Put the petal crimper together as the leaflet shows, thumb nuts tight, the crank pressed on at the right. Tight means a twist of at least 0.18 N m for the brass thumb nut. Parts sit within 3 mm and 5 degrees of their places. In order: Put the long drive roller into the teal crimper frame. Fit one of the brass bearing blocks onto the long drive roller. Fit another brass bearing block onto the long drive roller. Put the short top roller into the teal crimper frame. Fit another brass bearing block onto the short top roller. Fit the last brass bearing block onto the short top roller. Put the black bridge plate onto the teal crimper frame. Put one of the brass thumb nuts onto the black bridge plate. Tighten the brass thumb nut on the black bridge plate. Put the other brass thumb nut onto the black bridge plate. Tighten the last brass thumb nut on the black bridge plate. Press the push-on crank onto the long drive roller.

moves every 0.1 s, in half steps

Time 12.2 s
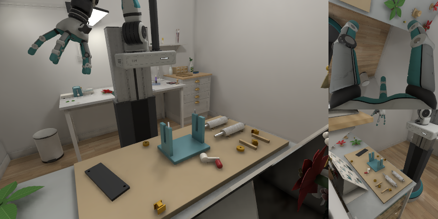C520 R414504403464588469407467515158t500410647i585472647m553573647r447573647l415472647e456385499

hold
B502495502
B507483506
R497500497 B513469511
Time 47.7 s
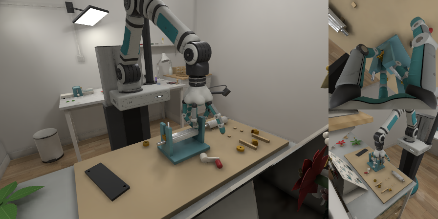C520 R530565397503600503414504448025t500476646i591470644m511516646r489515645l408470644e474449463

R496458501t500493500i514495491m506508500r492510501l487496492
R496442501t500490501i514495491m506510501r493510501l485495489
R498430506491496494500t500489500i512496491m506510500r494509500l488496491
R504428516477486486500t500489500i509497493m506509500r494509500l490497492
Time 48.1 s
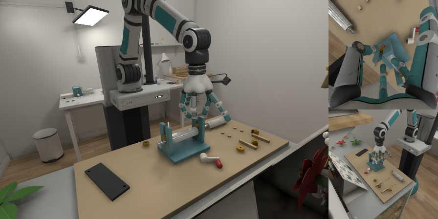C520 R530554397505600501415504447048t500467647i606465635m518525646r481526647l394466635e470445468

R513436537462470478500t500493500i506498494m505507500l494498495
R526454560449454472500t500497500i504499496l496499497
R537482574444440475500
R544514578446430484500
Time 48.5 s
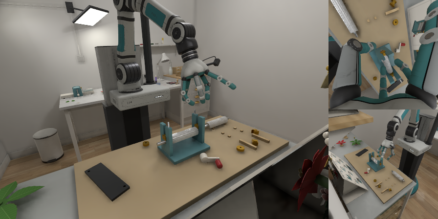C520 R536544408527592472437495423063t500460647i612464630m523532646r477532646l387463629e456438488

R551540573455424497500
R555558568466420512500
R554566562476420529500
R553568557487424542500
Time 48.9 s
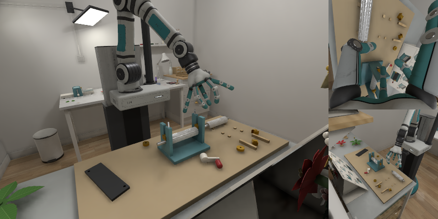C520 R547554421540586467484471406063t500460647i612463629m523532646r477532646l387464629e458439489

R551564551496434547500
R544556545502446546500
R534546536504460540500
R524536527505474530500
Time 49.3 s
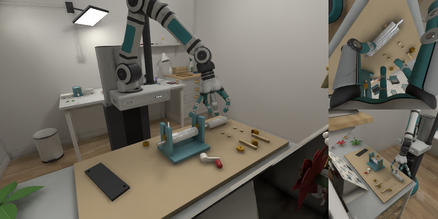C520 R557567432521595479538472412063t500460647i612463629m523532646r477532646l387464629e476443482

R512524518504484518500
R504512509502492509500
R499504504
hold
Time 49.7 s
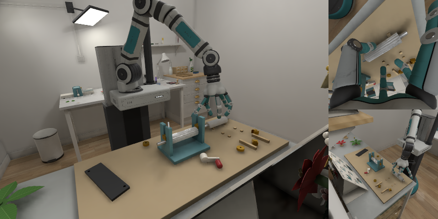C520 R560572435511598482550479416063t500460647i612463629m523532646r477532646l387464629e482446480

hold
R498522499t500502500m500499500r501499500
R499544498t500505500m498497500r503496500
R499546498
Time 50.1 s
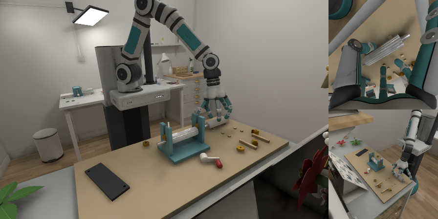C520 R560577435511598482550479416061t500462647i612463629m523531646r477531646l387464629e485448479

R498534499t500505500m498497500r503496500
R498518501t500505500m498497500r503496500
Rt500505500m498497500r503496500
Rt500504500m498497500r503496500
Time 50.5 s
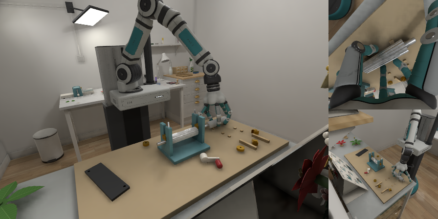C520 R560582435511598482550479416050t500469646i612463629m520528646r481526647l387464629e487449477

Rt500505500m498497500r503496500
Rt500505500m498497500r503496500
Rt500505500m498497500r503496500
Rt500505500m498497500r503496500
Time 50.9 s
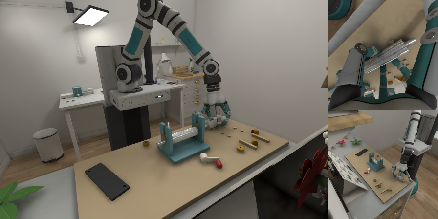C520 R560582435511598482550479416040t500474646i612463629m518525646r484522647l387464629e487449477

Rt500505500m498497500r503496500
Rt500499500m497497500r503496500
Rt500499500m497497501r500500499
Rm497497500
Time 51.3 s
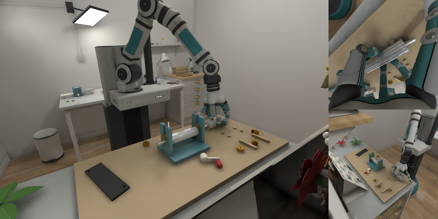C520 R560582435511598482550479416035t500475647i612463629m515522646r486520647l387464629e487449477

Rm497496500r499500499
Rm497495500
Rt500505498m498497498r502497499
Rt500514493i498501502m494490494r507491495l502501502
Rt500522488i496501504m490485489r511485491l505502505
Rt500523486i494502505m488482488r511483489l508502506
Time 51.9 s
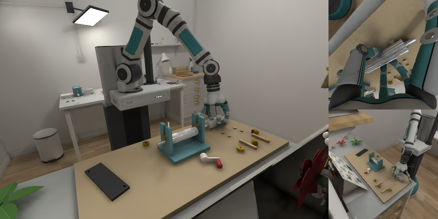C520 R560582435511598482550479416030t500477646i612464630m513519646r487519646l388464630e488449477

Rt500522487i494502505r509484490l507502506
Ri494502505m491483490r508484491l506502505
Ri494502505l506502504
Ri494502504m493483490l505502504
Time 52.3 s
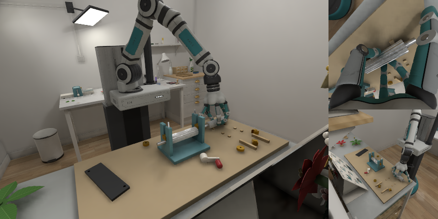C520 R560583435511598482550479416028t500477646i604466636m511519645r489519645l397467638e488449477

Ri494502504r507484491
Ri494502504l505501503
Ri493502504l502500501
R498494501
